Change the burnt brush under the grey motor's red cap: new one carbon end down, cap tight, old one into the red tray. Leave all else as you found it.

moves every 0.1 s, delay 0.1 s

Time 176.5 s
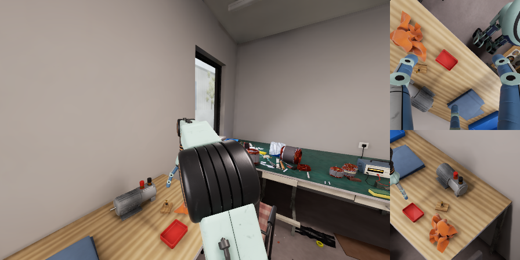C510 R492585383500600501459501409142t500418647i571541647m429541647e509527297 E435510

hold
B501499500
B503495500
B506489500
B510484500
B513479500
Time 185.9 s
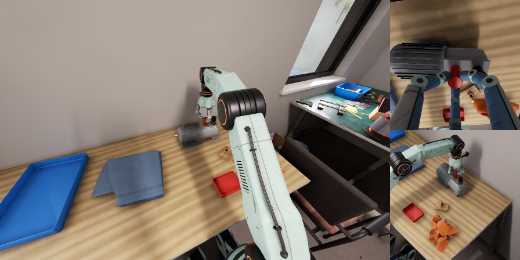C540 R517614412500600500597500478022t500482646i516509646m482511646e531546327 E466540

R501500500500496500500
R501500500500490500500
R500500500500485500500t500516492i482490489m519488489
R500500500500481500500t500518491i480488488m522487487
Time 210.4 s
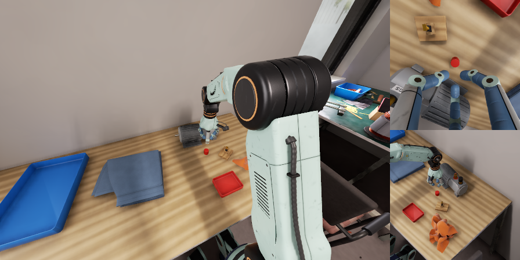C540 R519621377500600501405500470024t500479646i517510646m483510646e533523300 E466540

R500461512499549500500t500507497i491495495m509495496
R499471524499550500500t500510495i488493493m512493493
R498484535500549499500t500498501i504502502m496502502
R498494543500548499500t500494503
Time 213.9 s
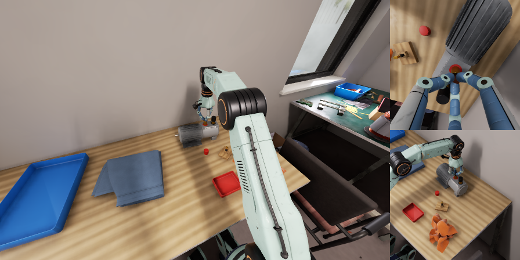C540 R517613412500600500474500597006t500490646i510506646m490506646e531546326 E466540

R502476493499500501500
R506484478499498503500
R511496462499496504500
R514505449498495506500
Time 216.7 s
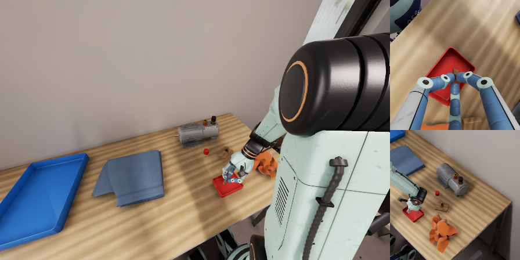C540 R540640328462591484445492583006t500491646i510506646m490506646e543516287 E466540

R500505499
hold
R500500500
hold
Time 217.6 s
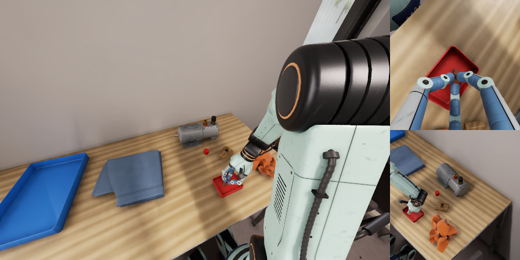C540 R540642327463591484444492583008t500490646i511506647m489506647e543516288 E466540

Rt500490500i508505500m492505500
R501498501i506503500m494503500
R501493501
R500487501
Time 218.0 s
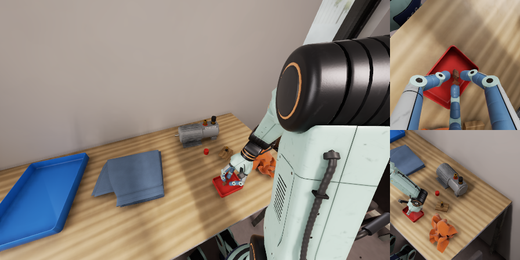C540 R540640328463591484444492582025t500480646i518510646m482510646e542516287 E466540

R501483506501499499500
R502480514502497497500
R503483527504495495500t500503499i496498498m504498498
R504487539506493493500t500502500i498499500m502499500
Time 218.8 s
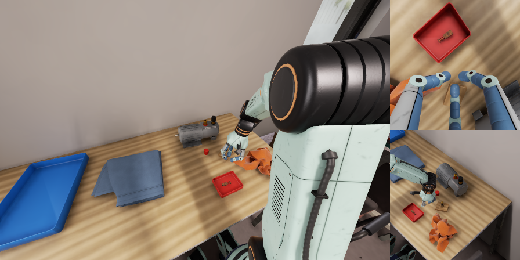C540 R544629356484598493428494569016t500484645i513507645m487508645e541518291 E466540

R504497539506493491500t500499501i501501501m499501501
R503499533505494492500t500498501i502501502m498501502
R503502527503495494500i503502502
R503505522503496496500m498501501
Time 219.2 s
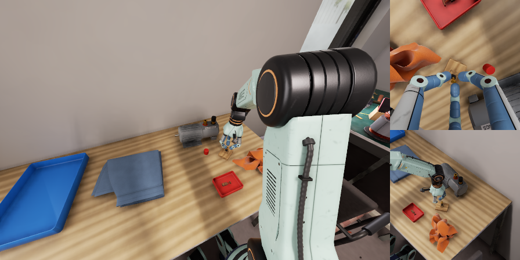C540 R546628370496600498422498562018t500482646i514508646m485509646e540520296 E466540

R502508514502498497500
R501509508501498498500
R500505503501499499500
hold
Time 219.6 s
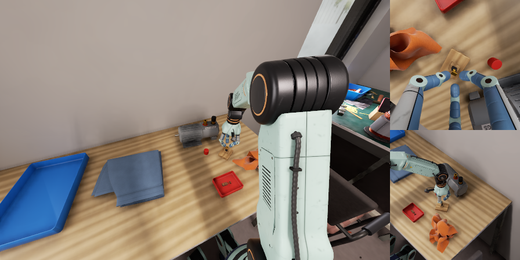C540 R547631376500600499419500559021t500482646i516509647m484509646e540523302 E466540

hold
hold
R501505500
R503510499500499500500
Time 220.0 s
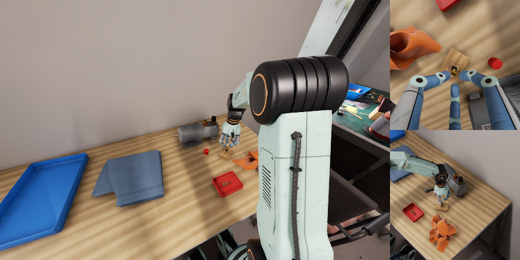C540 R547631376500600500419500559021t500482646i516509647m484509646e540523302 E466540

R503512499
R501511499
R500508500
R500506501t500505500i495497500m504498500
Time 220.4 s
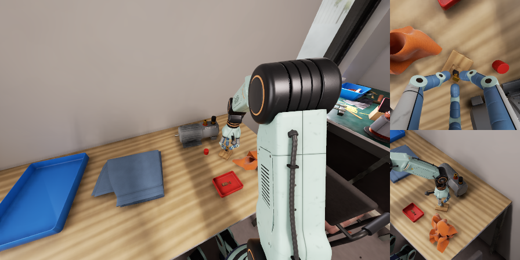C540 R548636375500600500419500558021t500482646i516509647m484509646e540525304 E466540

R500504500
Rt500505500m504498500
Rt500505500i495497500m504497500
Rt500505500i495497500m504497500
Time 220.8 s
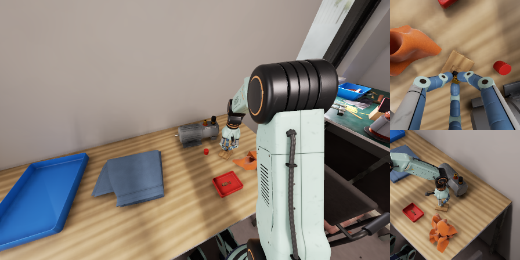C540 R548638375500600500419500558010t500487647i511506647m488507647e540525305 E466540

Rt500505500i495497500m504497500
Rt500502499i496498498m503499498
Rt500504497i492496495m508497495
Ri492496494m508496495
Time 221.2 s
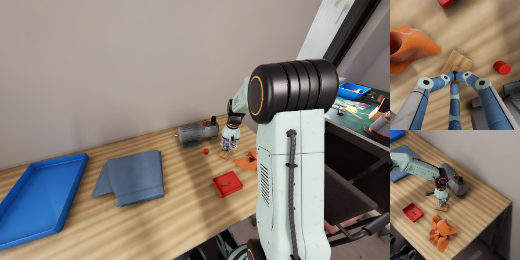C540 R548638375500600500419500558007t500489647i510505648m489506647e540525305 E466540

hold
Rm507497496
hold
hold
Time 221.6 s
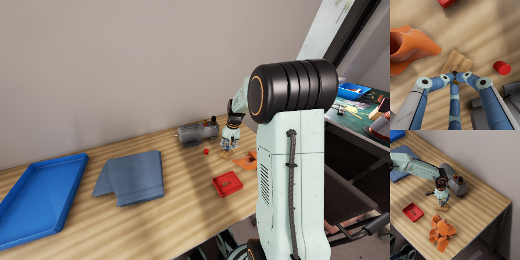C540 R548638375500600500419500558006t500490646i509505646m489505646e540525305 E466540

R500494500m507498497
R499487501
R497479504500502500500
R493473508500505500500
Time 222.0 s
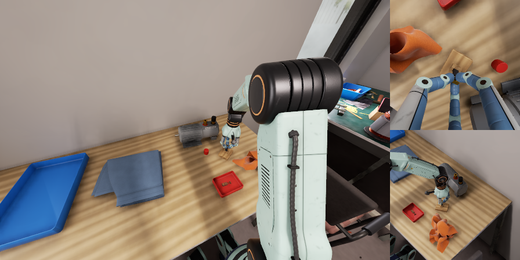C540 R547634376500600500419500559006t500490646i509505646m489506646e540524304 E466540

R486470515501509500500
R480469524501513500500
R474467531501518500500
R470465535501521501500
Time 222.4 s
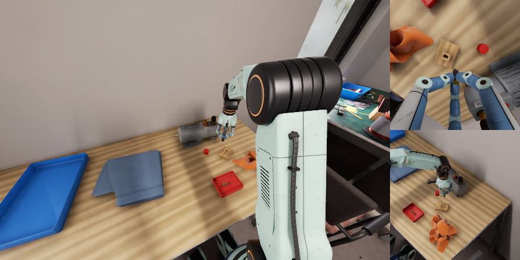C540 R538618386500600502433499574006t500490646i509505646m489506646e538525304 E466540

R470467535501521501500
R472468534501521501500
R474472531501519501500
R476476528501516501500i492498496
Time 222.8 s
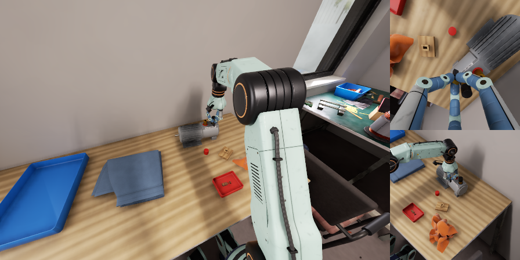C540 R527605399500600503456498590006t500490646i509505646m489506646e536530311 E466540

R479482525501512501500
R482488522501509501500
R488500515501506501500
R493510509501503501500
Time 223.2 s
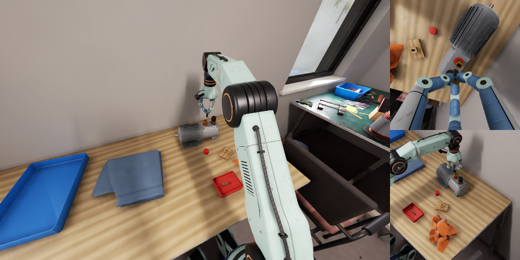C540 R518599410499600504473496596006t500490646i509505646m489506646e533541322 E466540

R497512504
R499509501
R500505500m508498496
hold
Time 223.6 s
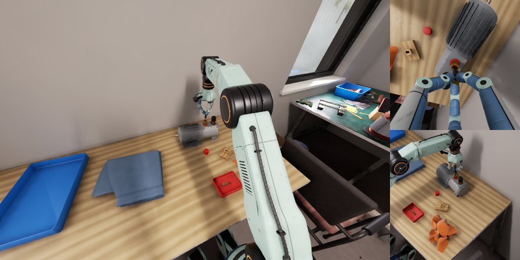C540 R517603411499600504474496596006t500490646i509505646m489506646e532542323 E466540

hold
hold
R500501500
R500504500
R500505499
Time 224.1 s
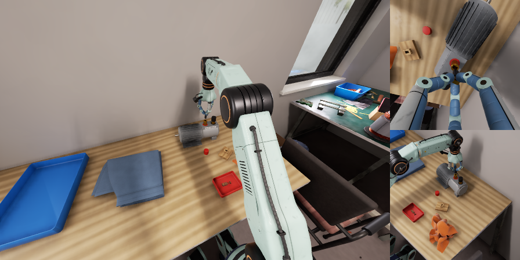C540 R517603411499600504474495596006t500490646i509505646m490506646e532542323 E466540

R500505499
R500505500
R500506500
R500506500
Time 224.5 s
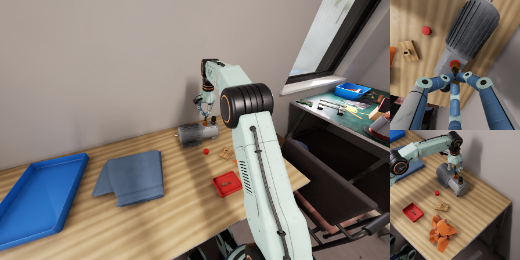C540 R517606411499600504474495596006t500490646i509505646m490506646e532542323 E466540

R500505500
R500505500
R500506500
R500506500
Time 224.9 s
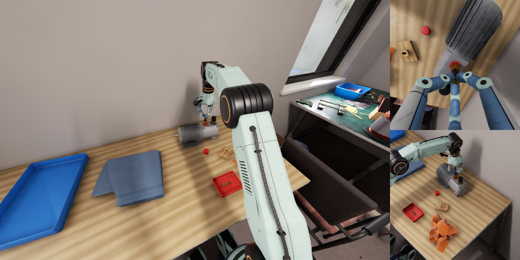C540 R517608411499600504474496596006t500490646i509505646m490506646e532542323 E466540

R500505500
R500505500
R500505500
R500505500500501500500
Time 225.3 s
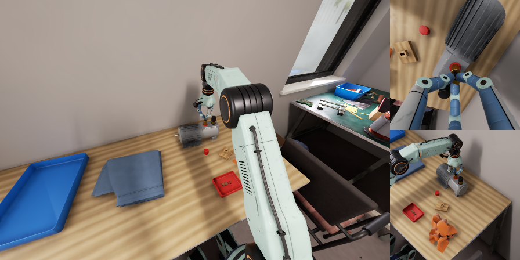C540 R517611411499600504474496596006t500490646i509505646m490506646e532542323 E466540

R500506500
R500506500
R500505500
R500504500
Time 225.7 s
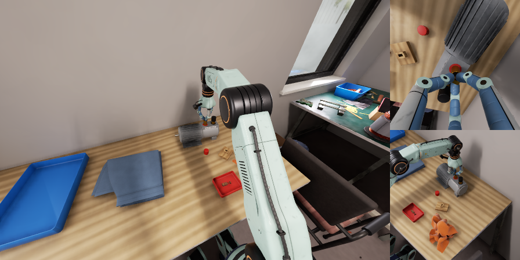C540 R517613411499600504474496597006t500490646i509505646m490506646e532542323 E466540

Rt500502499
R500501500
hold
hold
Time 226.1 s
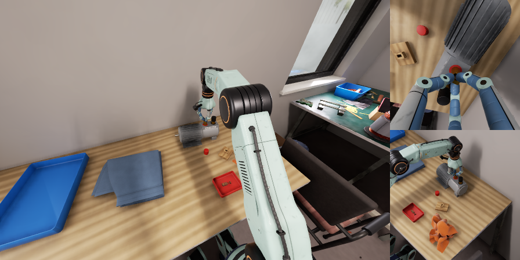C540 R517614411499600504474496597006t500490646i509505646m490506646e532542323 E466540

R500499500500499500500t500501500i495499498m505499498
R500499500500498500500t500501500i499500500m501500500
Rt500498500i502501500m498501500
Rt500496500i503502500m497502500
R500499500t500493500i506503500m495503500
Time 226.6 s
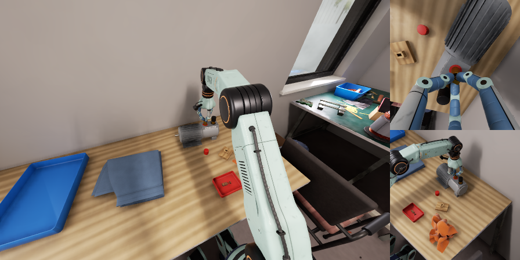C540 R517614411499600504473496596009t500489646i511506647m488507647e532542323 E466540

R500498500i506503500m495503500
R500493500t500496500i504502500m497501500
R501487499500499500500t500494500i505503499m496502500
R501483492500493499500t500490500i508505499m493504500
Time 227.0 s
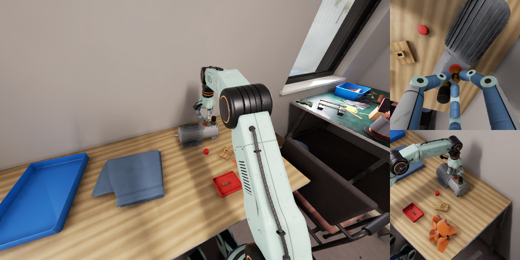C540 R517613411499600504473495596020t500483646i516509647m484509646e532542323 E466540

R500483483500485499500i507504500
R500491471499473499500
R501501462499464499500
R502507459499459499500
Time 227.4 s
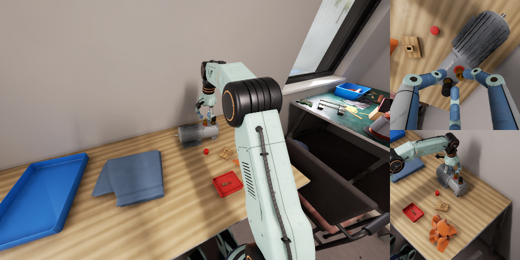C540 R518607404499600504451496587036t500473646i523513646m478513646e532535316 E466540

R501509460499458498500
R501514465499458498500
R501519469499457499500
R500527477498457499500
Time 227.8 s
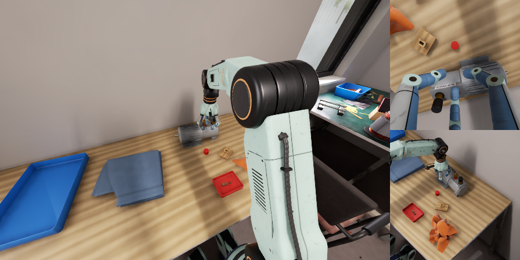C540 R518611386499600503408498540038t500473646i523513647m477513646e533525302 E466540

R500534484498458499500
R500537491499462499500
R500535495500467500500
R500531497499473500500
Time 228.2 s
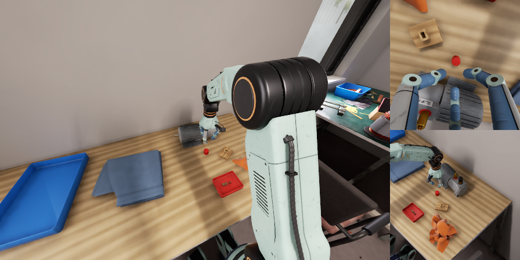C540 R519625378500600501402500479038t500473646i523513647m477513646e532524301 E466540

R500526499499480500500
R500520500500488500500
R500514499500494500500
R500507499
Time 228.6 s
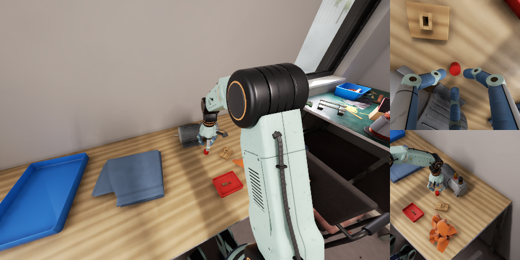C540 R519637377500600500414500449038t500473646i523513647m477513646e531527306 E466540

R500502500
R500500501501500500500
hold
R500500500500500500500
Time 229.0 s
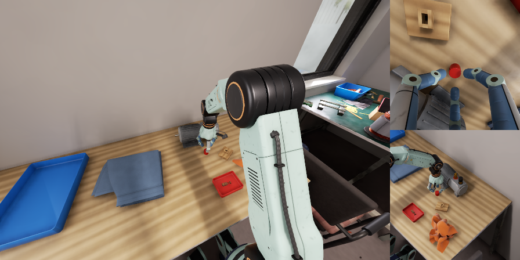C540 R519639377500600500415500447038t500473646i523513647m477513646e531528306 E466540

hold
R499506500
R499512500
R499515501
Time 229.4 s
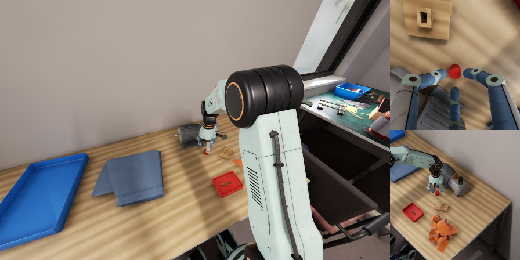C540 R518640377500600500415500447038t500473646i523513647m477513646e531528307 E466540

R499515501
R500513500
R500509500t500504500i496498500m504498500
R500504500
